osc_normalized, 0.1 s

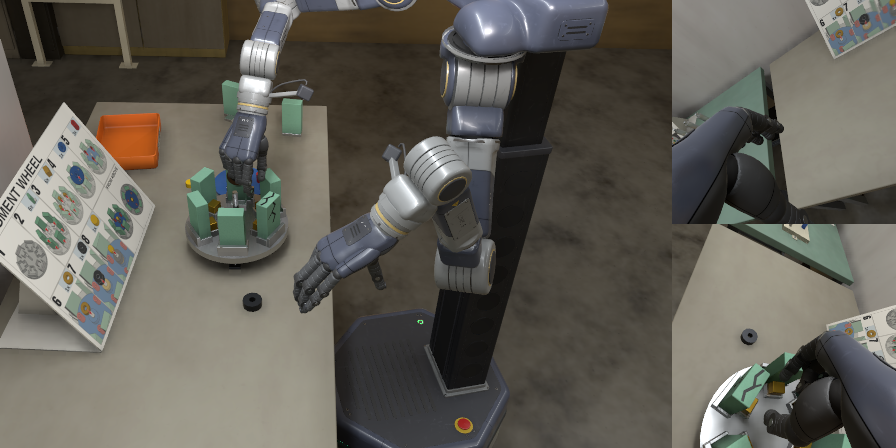R 417 15 177, -9 0 -100, 55 84 -5, 21, tips 15 22 124, 15 72 126, 7 43 74, -10 40 66, -21 39 60. L 341 420 274, 0 0 -100, -100 0 0, 96, tips 15 12 123, 21 -106 124, 4 -106 125, -13 -107 122, -28 -104 102. Base. Camera 527 1099 987, -19 -74 -64, -98 22 4

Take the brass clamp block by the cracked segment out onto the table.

[-0.002, 0.002, -0.085, 0.000, 0.000, 0.000, 0.56, 0.000, 0.000, 0.000, 0.000, 0.000, 0.000, 0.000, 0.000, 0.000, 0.000, 0.000, 0.000, 0.000, 0.000, 0.000, 0.000, 0.000, 0.000, 0.000, 0.000, 0.000, -1.00, 0.000, 0.000, 0.000, 0.000, 0.000, 0.000, 0.000, 0.000, 0.000, 0.000, 0.000, 0.000, 0.000, 0.000, 0.000, 0.000, 0.000, 0.000]
